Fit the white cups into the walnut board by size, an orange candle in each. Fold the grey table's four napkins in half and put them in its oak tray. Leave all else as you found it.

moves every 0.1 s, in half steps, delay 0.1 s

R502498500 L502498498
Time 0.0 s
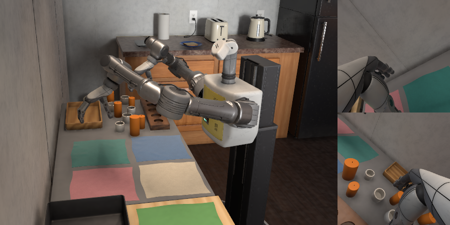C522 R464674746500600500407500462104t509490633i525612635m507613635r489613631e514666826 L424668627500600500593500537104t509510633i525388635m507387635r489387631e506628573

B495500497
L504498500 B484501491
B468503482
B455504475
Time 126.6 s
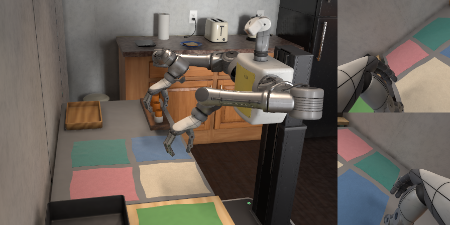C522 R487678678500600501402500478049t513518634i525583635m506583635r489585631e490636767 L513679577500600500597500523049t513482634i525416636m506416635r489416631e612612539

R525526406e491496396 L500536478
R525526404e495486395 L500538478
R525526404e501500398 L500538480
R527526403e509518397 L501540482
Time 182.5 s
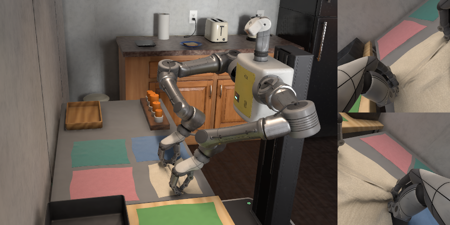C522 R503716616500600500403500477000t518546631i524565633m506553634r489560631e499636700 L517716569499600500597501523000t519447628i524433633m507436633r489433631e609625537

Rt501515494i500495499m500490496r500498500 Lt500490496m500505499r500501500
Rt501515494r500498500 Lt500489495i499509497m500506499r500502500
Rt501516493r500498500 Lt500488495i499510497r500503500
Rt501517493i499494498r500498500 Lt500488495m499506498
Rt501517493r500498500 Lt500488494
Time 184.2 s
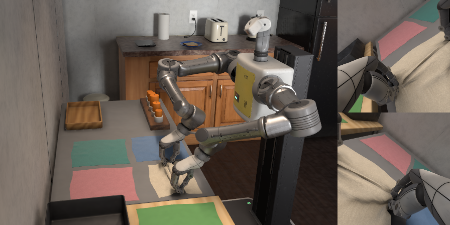C522 R503714616500600500403500477000t518549631i524563633m506554636r489554631e499635700 L517714569499600500597501523000t519447630i524433634m506439634r489438631e610623537

R500486502t501518491 L501486504t501486493i499513496m500506498
R501486504t501518491 L500486502t501486493
R501486504t501518491 L500486502t501486493
R502488502t501518492 L501486504t501485493r500501500
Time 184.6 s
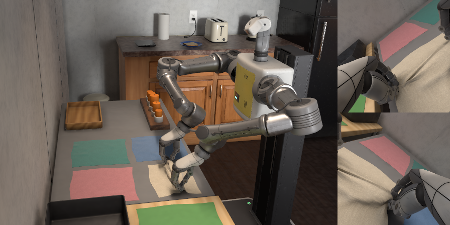C522 R503711616500600500403500477000t518549631i524564634m506554636r489554631e499633700 L517711569499600500597501523000t519447630i525433635m507440634r489438631e611622537

R500488502t501518492 L503488504t501485492i498514495m499506497
R500490502t501518491 L502490502t501485492
Rt501518491i499491497r500499500 Lt501485492m500507497
R502496502t501518491 L500496502t501485493
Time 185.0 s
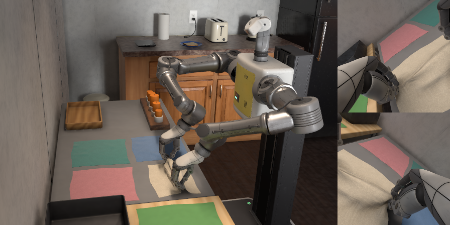C522 R503709616500600500403500477000t518549632i524564634m506554636r489554631e499632700 L517709569499600500597501523000t519446630i524433635m506440634r489439631e612621537

Rt501518491 Lt501485493
Rt501518491 Lt501485492r500501500
Rt501518491 Lt501485492
Rt501518491 Lt501485492
Rt501518491 Lt501485492
R501496504t501518491 L502496502t501485492
Rt501518491 L502494502t501485492
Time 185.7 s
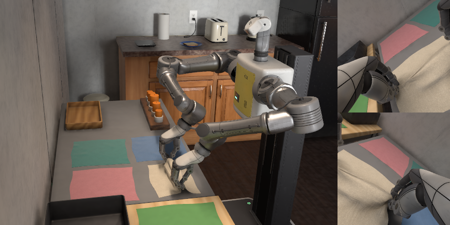C522 R503709616500600500403500477000t518549632i524564634m506554636r489553631e499632700 L517709569499600500597501523000t519446630i524432635m507441634r489440631e612621537

R500492502t501518491 L501492504t501485492
R502488502t501518491 L501488504t501485492
R502484502t501518491 L500484502t501485492
R503482504t501518491 L502482502t501485492
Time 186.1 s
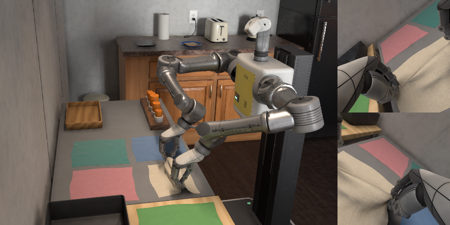C522 R503707616500600500403500477000t518549632i524564634m506554636r489553631e499631701 L517707569499600500597501523000t519446630i524432635m507441634r489440631e612620537

R503480504t501518491 L500480502t501485492
R503476504t501518491 L500476502t501485492
R502472502t501518491 L500472502t501485492
R502470502t501518491 L500470502t501485492
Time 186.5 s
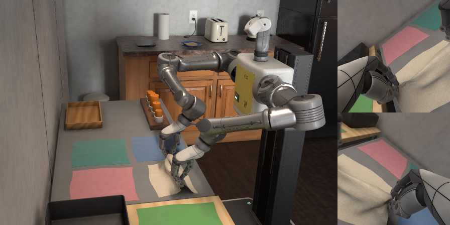C522 R503703616500600500403500477000t518549632i524564634m506554636r489553631e499628701 L517703569499600500597501523000t519446630i524433635m507441634r489440631e613619537

R502470502t501518491 L500468502t501485492
R503470504t501518491 L500468502t501485492
R503468504t501518491 L501468504t501485492
R502468502t501518491 L501470504t501485492
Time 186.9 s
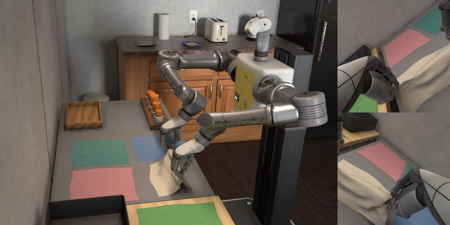C522 R504697616500600500403500477000t518549631i524564634m506554636r489553631e499625702 L516697569499600500597501523000t519446630i524433635m507441634r489440631e615616538

R502470502t501518491 L500470502t501485492
R502470502t501518491 L500468500t501485492
R503470504t501518491e500492502 L500468502t501485492
R503468504t501518491e500492502 L500468502t501485492
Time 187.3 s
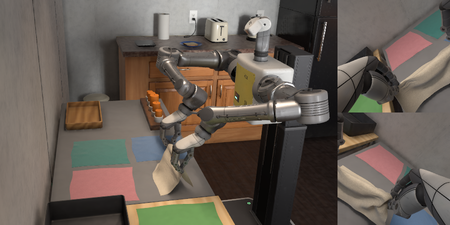C522 R504691616500600500403500477000t518549631i524564634m506554636r489553631e499621702 L516691569499600500597501523000t519446630i524433635m507441634r489440631e616614539

R503468504t501518491 L501470504t501485492
R502468502t501518491 L500468502t501485492
R502472502t501518491 L500470502t501485492
R502472502t501518491 L500472502t501485492
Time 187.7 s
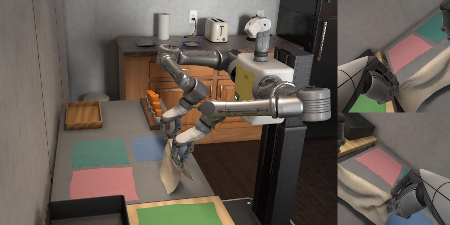C522 R504684616500600500403500477000t518549631i524564634m506554636r489553631e499618703 L516684569499600500597501523000t519446630i524433635m507441634r489440631e618612539

R503474504t501518491 L501474504t501485492
R501476504t501518491 L500476502t501485492
R501480504t501518491 L500480502t501485492
R502484502t501518491 L502484502t501485492
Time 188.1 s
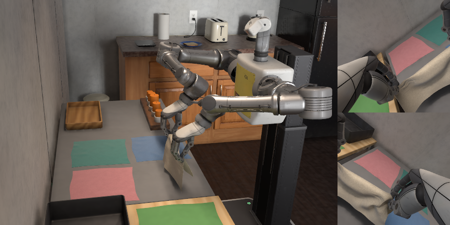C522 R504680616500600500403500477000t518549631i524564634m506554636r489553631e499615703 L516680569499600500597501523000t519446630i524433635m507441634r489440631e619611539

R502488502t501518491 L502486502t501485492
R502490502t501518491 L500490502t501485492
Rt501518491 L500494502t501485492
Rt501518491 L501496504t501485492
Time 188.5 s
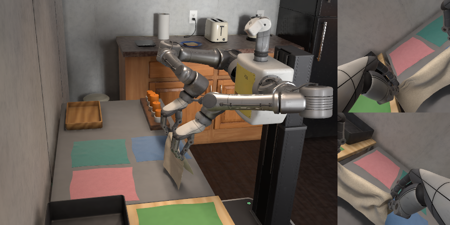C522 R504677616500600500403500477000t518549631i524564634m506554636r489553631e499613704 L516678568499600500597501523000t519446630i524433635m507441634r489440631e619610540

Rt501518491 Lt501485492
Rt501518491 Lt501485492
Rt501518491 Lt501485492
Rt501518491 Lt501485492
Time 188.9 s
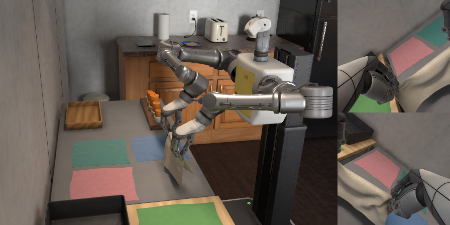C522 R504677616500600500403500477000t518549631i524564634m506554636r489553631e499613704 L516677569499600500597501523000t519446630i524433635m507441634r489440631e619610540

Rt501518491 Lt501485492
Rt501518491 Lt501485492
Rt501518491 Lt501485492
Rt501518491 Lt501485492
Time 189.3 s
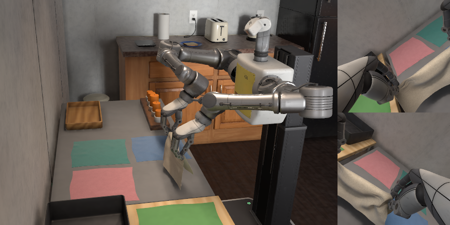C522 R504677616500600500403500477000t518549631i524564634m506554636r489553631e499613704 L516677569499600500597501523000t519446630i524433635m507441634r489440631e619610540

Rt501518491 Lt501485492
Rt501518491 Lt501485492
Rt501518491 Lt501485492
Rt501518491 Lt501485492
Rt501518491 Lt501485492
Rt501518491 Lt501485492
Rt501518491 Lt501485492
Rt501518491 Lt501485492
Rt501518491 Lt501485492
R498498502t501518491 L498498502t501485492
R494498501t501518491 L494498501t501485492
R488498500t501518491 L487498498t501485492
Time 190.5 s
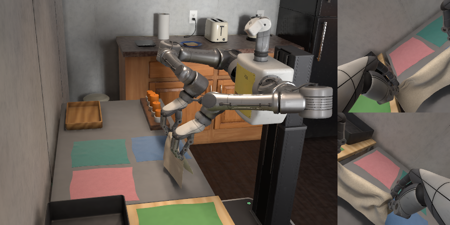C522 R504677616500600500403500477000t518549631i524564634m506554636r489553631e499613704 L515677569499600500597501523000t519446630i524433635m507441634r489440631e619611540

R481500497t501518491 L479496496t501485492
R473500497t501518491 L471496495t501485492
R464502494t501518491 L462498495t501485492
R458502494t501518491 L458498494t501485492
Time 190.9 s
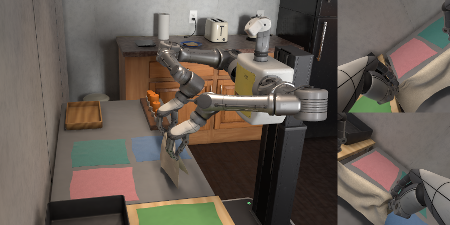C522 R499678615500600500403500477000t518549631i524564634m506554636r489553631e499614704 L510677567499600500597501523000t519446630i524433635m507441634r489440631e615612539

R456502492t501518491 L455496490t501485492e453512499
R456502492t501518491 L453496490t501485492
R458502494t501518491 L452496493t501485492
R456502494498500502500t501518491 L453498490498500500500t501485492
